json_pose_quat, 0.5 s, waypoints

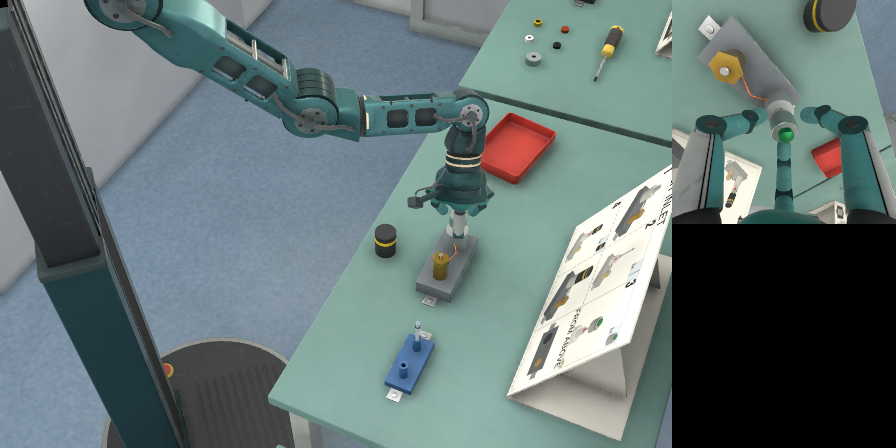R 560 -117 109, 9 19 -98, 39 90 21, 45, tips 0 -31 152, 27 16 152, -27 15 152. Base. Camera 85 -1066 1272, 16 65 -75, 95 -30 -5
{"arm": {"position": [0.560, -0.117, 0.109], "rotation": [0.025, 0.204, 0.973, 0.103], "gripper": 0.045, "thumb": [0.000, -0.031, 0.152], "index": [0.027, 0.016, 0.152], "middle": [-0.027, 0.015, 0.152]}, "base": [0.000, 0.000, 0.000]}

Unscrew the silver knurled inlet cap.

{"arm": {"position": [0.560, -0.116, 0.110], "rotation": [0.073, 0.684, 0.721, 0.078], "gripper": 0.046, "middle": [-0.027, 0.016, 0.152]}}
